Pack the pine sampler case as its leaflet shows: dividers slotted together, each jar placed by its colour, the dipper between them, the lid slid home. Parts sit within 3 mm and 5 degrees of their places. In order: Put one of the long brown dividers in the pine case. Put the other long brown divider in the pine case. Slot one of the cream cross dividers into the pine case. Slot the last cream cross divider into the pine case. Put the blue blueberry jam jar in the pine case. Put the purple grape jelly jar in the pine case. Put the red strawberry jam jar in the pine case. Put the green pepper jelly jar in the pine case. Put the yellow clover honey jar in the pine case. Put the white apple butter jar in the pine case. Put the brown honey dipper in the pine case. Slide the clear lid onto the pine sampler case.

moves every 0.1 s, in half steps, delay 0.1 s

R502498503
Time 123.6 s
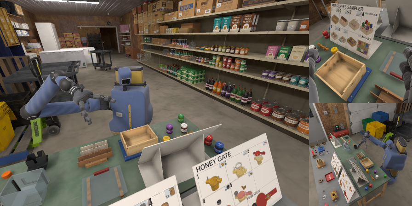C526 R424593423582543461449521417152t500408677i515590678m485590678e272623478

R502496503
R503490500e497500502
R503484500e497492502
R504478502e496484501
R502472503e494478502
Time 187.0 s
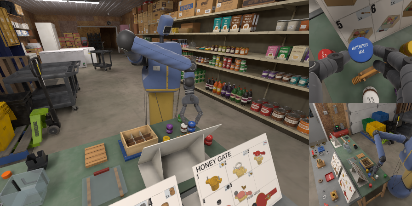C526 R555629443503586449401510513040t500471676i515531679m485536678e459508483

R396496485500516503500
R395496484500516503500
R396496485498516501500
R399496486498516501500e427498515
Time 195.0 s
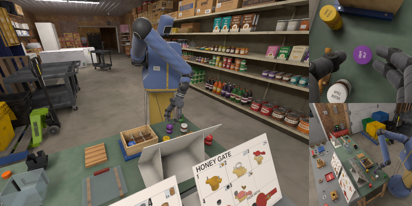C526 R529645472466588468446510584051t500462676i515536678m485536678e482493492

hold
hold
R504510505
R505522506
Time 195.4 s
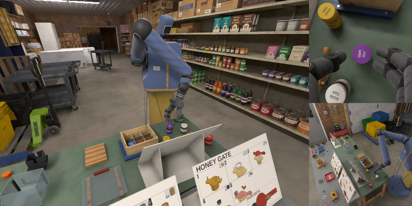C526 R529646472466588468446510584051t500462676i515536678m485536678e483493492

R505532506
R505536506
R504534505
R502524503500500500500
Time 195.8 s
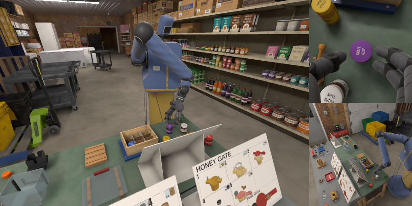C526 R530652473466588468446509584051t500462676i515536678m485536678e485499490

R501512502
hold
hold
hold
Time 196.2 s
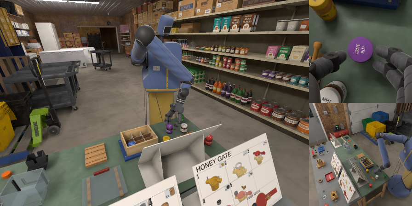C526 R530656473466588468446509584051t500462676i515536678m485536678e486502489

Rt500508500i500490500m500503500
hold
Ri500492500
Rt500504500i500493499
Rt500506500i500489499
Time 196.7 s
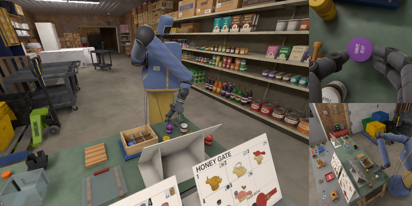C526 R530656473466588468446509584044t500468677i515530679m485538678e486502489

Rt500508499i500486497
Rt500510499i500485497
Rt500512497i500483495
Rt500513496
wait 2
R500488503500502500500
R501476502500504500500
R501456502500510500500e496472511
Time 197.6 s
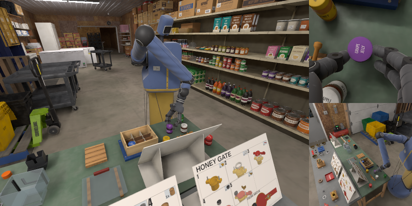C526 R530655473466588468447509584041t500470677i515529679m485538678e486501489

R501440502500516503500
R499420498500524503500
R491412495500532503500e483452521
R468418485500536503500e491436533
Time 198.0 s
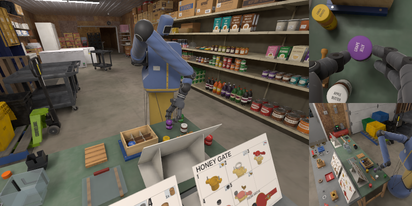C526 R530644473462588473456509590040t500471677i515529679m485538678e484493492

R448436480501536504500e485444530
R429460472501534504500e480456523
R414480463498534504500e475468517
R405488461498534504500e460488504
